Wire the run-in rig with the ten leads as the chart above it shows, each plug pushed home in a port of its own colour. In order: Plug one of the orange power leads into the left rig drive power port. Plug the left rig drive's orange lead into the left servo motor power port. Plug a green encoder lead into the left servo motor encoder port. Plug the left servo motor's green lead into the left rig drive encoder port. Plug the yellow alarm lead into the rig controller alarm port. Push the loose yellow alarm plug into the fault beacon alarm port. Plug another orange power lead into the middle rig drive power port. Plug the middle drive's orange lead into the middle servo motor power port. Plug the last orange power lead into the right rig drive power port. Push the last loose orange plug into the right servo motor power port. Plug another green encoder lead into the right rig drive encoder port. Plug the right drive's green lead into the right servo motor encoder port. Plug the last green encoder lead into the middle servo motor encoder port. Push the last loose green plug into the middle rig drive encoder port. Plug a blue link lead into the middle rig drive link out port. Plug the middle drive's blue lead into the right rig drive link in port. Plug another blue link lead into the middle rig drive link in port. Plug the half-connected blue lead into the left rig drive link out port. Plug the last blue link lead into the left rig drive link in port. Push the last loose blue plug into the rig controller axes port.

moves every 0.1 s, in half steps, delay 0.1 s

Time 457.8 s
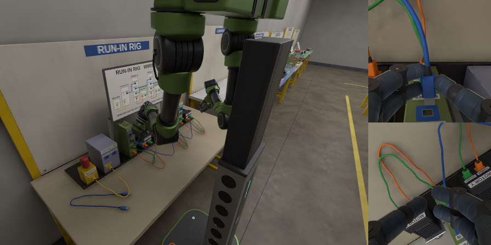C530 R543650558462591518415474454006t500488646i512511646m488511647e565614457 L434674479486599499437490423009t500513644i512487646m488487646e485610414

hold
L497502502503504498500
L494502502507508492500
L490504503512512489500
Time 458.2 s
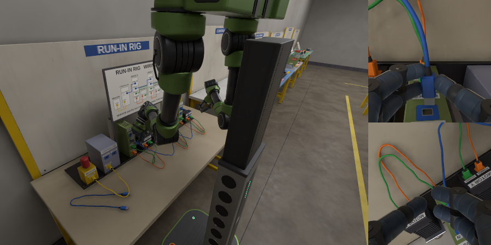C530 R543651558462591518415474454006t500488646i512511646m488511647e565614457 L433674480486599500436491424009t500513644i512487646m488487646e485610413

L488502501513514488500
L487502502511512492500
L490502503508510494500
L489500506505506496500
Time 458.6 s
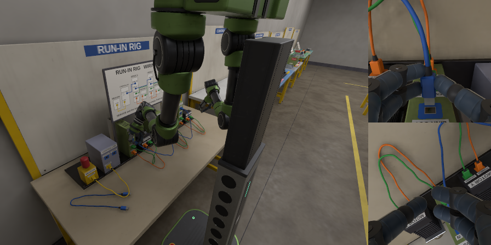C530 R543650558462591518415474454006t500488646i512511646m488511647e565614457 L432675480492599506431499428009t500513644i512487646m488487646e484611411

L488500507
L487498509
L486498508
L488498507
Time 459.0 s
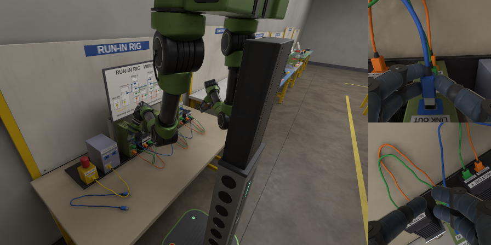C530 R543651558462591518415474454006t500488646i512511646m488511647e565614457 L430675482494599508430501429009t500513644i512487646m488487646e483610413

L488498507
L490498507
hold
hold
